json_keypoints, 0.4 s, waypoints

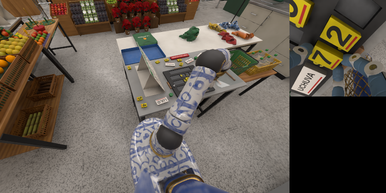R 315 -430 36, -2 20 -98, -100 -3 2, 34, tips 0 -49 147, 11 8 148, -11 7 148. Base. Camera 7 130 670, 52 -17 -84, -30 -95 0
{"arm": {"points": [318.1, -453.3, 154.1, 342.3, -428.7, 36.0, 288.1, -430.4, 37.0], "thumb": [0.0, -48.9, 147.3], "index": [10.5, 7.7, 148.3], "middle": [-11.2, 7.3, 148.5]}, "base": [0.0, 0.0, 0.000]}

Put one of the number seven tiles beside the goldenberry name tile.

{"arm": {"points": [318.3, -452.6, 152.9, 346.9, -428.0, 34.7, 284.0, -429.8, 35.9], "thumb": [0.0, -58.9, 145.9], "index": [13.0, 8.9, 148.0], "middle": [-13.8, 8.5, 148.2]}, "base": [0.0, 0.4, 0.000]}
